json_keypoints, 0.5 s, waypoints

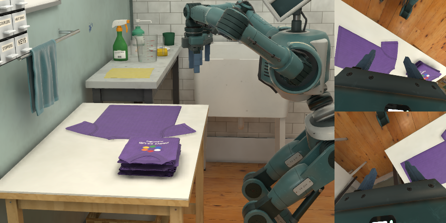R 395 -198 970, 0 0 -100, 29 96 0, 79. L 411 106 1003, 0 0 -100, -29 96 0, 79. Base. Camera 249 2001 1406, 13 -95 -29, -99 -13 -2
{"right": {"points": [395.4, -198.1, 1089.7, 380.4, -245.3, 969.7, 409.6, -151.0, 969.6]}, "left": {"points": [410.5, 106.1, 1123.0, 396.0, 153.8, 1003.1, 425.1, 58.9, 1002.9]}, "base": [0.0, 0.0, 0.000]}

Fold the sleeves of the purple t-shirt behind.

{"right": {"points": [453.9, -177.5, 1028.2, 429.5, -205.4, 908.0, 479.0, -148.2, 908.5]}, "left": {"points": [420.6, 115.6, 1041.5, 395.9, 144.6, 921.7, 444.6, 87.3, 921.4]}, "base": [-0.2, 0.2, 0.000]}
